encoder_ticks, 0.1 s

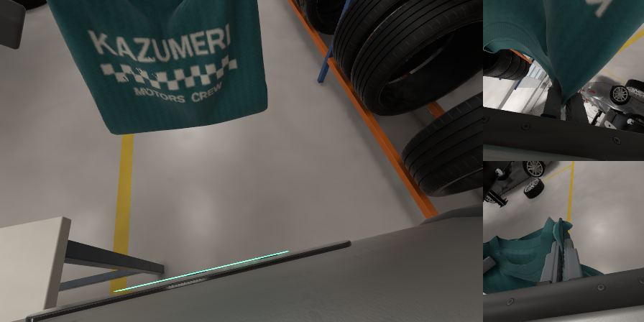R joints 131 44 -104 134 -125 64 105, 451 -67 1187, 86 30 -42, 19 -94 -29, 5. L joints 120 56 -92 136 56 -66 -83, 451 114 1186, 86 -30 -42, 16 93 -34, 8. Torso joints 405. Base. Head -12 60. Camera 105 -14 1261, 49 -10 -87, -21 -98 0
3536,2545,868,3569,630,2771,3244,5,3408,2682,997,3600,2688,1296,1099,8,405,0,0,2048,1912,2731

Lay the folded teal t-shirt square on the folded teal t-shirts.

3536,2543,868,3568,632,2773,3245,0,3408,2683,997,3600,2688,1298,1097,6,405,4,0,2077,1911,2731
